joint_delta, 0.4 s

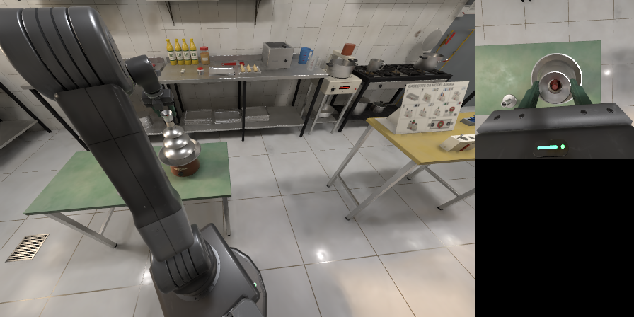R joints 10 29 74 -8 58 -158, 618 -195 1095, 31 -17 -93, -49 -87 0, 56. Torso joints 441. Base. Camera -105 -50 1484, 54 -42 -72, -61 -79 0

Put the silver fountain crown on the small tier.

R500501505499493501489 B500500500
